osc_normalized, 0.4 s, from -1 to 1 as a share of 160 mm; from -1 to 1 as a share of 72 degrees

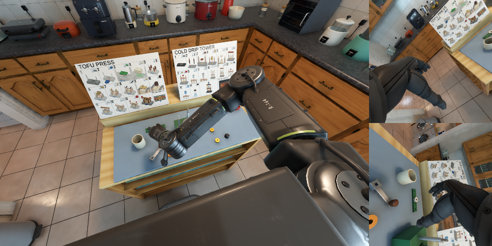R 438 2 949, 45 -20 -87, 67 72 18, 70, tips 13 -2 105, 20 80 105, 5 80 105, -9 34 55, -18 32 50. L 325 489 1186, 0 0 -100, -100 0 0, 81, tips 13 10 103, 18 -89 104, 3 -89 105, -11 -90 102, -24 -88 86. Base. Head -17 54. Camera 122 -19 1463, 56 -17 -81, -29 -96 0

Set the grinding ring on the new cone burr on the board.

[0.065, -0.643, -0.070, -0.157, -0.142, 0.308, -0.72, 0.000, 0.000, 0.000, 0.000, 0.000, 0.000, 0.000, 0.000, 0.000, 0.000, 0.000, 0.000, 0.000, 0.000, 0.000, -0.001, -0.002, 0.001, 0.000, 0.000, 0.000, -1.00, 0.000, 0.000, 0.000, 0.000, 0.000, 0.000, 0.000, 0.000, 0.000, 0.000, 0.000, 0.000, 0.000, 0.000, 0.000, 0.000, 0.000, 0.000, 0.000, 0.000]
